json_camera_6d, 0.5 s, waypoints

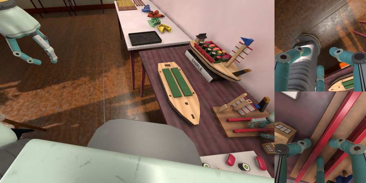R 634 193 516, 0 58 81, -4 -81 58, 44, tips 0 -30 146, 26 15 146, -26 15 147. L -342 -128 374, 1 59 81, -15 -80 59, 46, tips 0 31 146, 26 -15 147, -27 -15 147. Base. Camera 586, 0 -59 -81
{"right": {"position": [0.634, 0.193, 0.516], "rotation": [-0.999, 0.029, -0.021, -0.036, -0.812, 0.583], "gripper": 0.044, "thumb": [0.000, -0.030, 0.146], "index": [0.026, 0.015, 0.146], "middle": [-0.026, 0.015, 0.147]}, "left": {"position": [-0.342, -0.128, 0.374], "rotation": [-0.989, 0.127, -0.081, -0.150, -0.797, 0.586], "gripper": 0.046, "thumb": [0.000, 0.031, 0.146], "index": [0.026, -0.015, 0.147], "middle": [-0.027, -0.015, 0.147]}, "base": [0.000, 0.000, 0.000]}

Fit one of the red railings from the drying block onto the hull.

{"right": {"position": [0.634, 0.193, 0.516], "rotation": [-0.999, 0.028, -0.022, -0.035, -0.812, 0.583], "gripper": 0.028, "thumb": [0.000, -0.019, 0.145], "index": [0.020, 0.012, 0.146], "middle": [-0.020, 0.012, 0.147]}, "left": {"position": [-0.342, -0.128, 0.374], "rotation": [-0.989, 0.127, -0.081, -0.150, -0.797, 0.586], "gripper": 0.046, "thumb": [0.000, 0.031, 0.147], "index": [0.027, -0.016, 0.147], "middle": [-0.026, -0.016, 0.147]}, "base": [0.000, 0.000, 0.000]}
